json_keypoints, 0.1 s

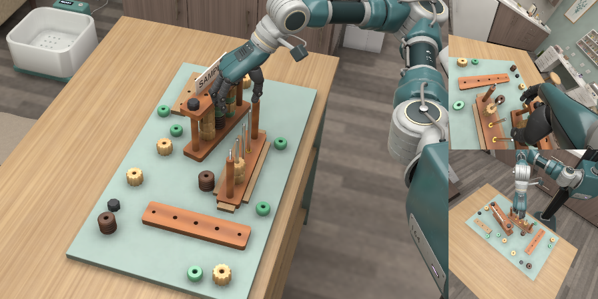R 334 -427 231, 1 0 -100, 99 15 1, 59, tips 15 10 124, 24 84 126, 6 84 126, -10 41 66, -21 39 60. Base. Camera 553 494 1064, -14 -68 -72, -98 20 0
{"arm": {"points": [333.4, -426.0, 350.7, 295.5, -432.3, 230.4, 373.4, -420.8, 231.0], "thumb": [15.2, 10.1, 124.5], "index": [23.9, 83.6, 125.8], "middle": [6.1, 84.0, 125.7], "ring": [-9.8, 40.6, 65.6], "little": [-21.1, 38.7, 60.0]}, "base": [0.0, 0.0, 0.000]}

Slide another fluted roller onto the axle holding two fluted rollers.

{"arm": {"points": [319.5, -475.3, 373.0, 281.2, -481.1, 252.7, 359.5, -470.5, 253.3], "thumb": [15.3, 10.3, 124.5], "index": [23.9, 83.3, 125.8], "middle": [6.0, 83.7, 125.7], "ring": [-9.9, 40.6, 65.4], "little": [-20.9, 38.6, 60.1]}, "base": [-0.1, -0.2, 0.000]}
